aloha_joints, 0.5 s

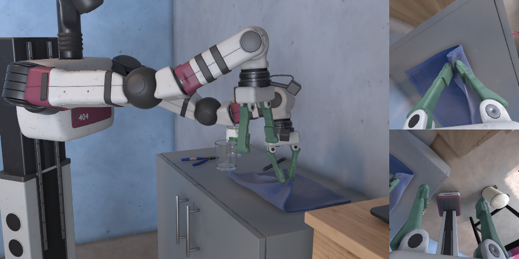R joints 87 13 36 -164 115 -149, 595 -86 232, 9 -3 -100, -30 -95 0, 100. L joints 61 19 47 -151 96 -51, 614 149 82, 18 -19 -97, -83 -55 -5, 4. Torso joints 691. Camera 825 -977 457, -38 90 -21, 92 39 0
[1.059, 0.330, 0.827, -2.637, 1.677, -0.885, 0.04, 1.514, 0.219, 0.624, -2.859, 2.009, -2.608, 1.00, 0.691]

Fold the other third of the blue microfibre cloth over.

[1.010, 0.322, 0.708, -2.671, 1.371, -0.818, 0.03, 1.514, 0.219, 0.624, -2.858, 2.009, -2.608, 1.00, 0.691]
